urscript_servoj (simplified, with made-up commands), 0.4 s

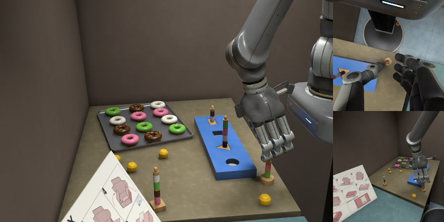R joints -45 7 -23 143 -156 -55 109, 279 112 119, -28 -3 -96, -17 99 2, 29, tips 0 -27 176, 30 25 178, 0 26 178, -30 25 178. Torso joints 734. Camera 621 985 629, -7 -91 -40, -100 9 -3
servoj([-0.7824, 0.1177, -0.4082, 2.4882, -2.7220, -0.9625, 1.8949])
rq_move(206)
set_thumb([0.000, -0.027, 0.176])
set_index([0.030, 0.025, 0.178])
set_middle([0.000, 0.026, 0.178])
set_ring([-0.030, 0.025, 0.178])
set_torso([0.734])

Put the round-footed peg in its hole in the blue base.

servoj([-0.7773, 0.1442, -0.4063, 2.4930, -2.7120, -0.9291, 1.8622])
set_middle([0.000, 0.025, 0.178])
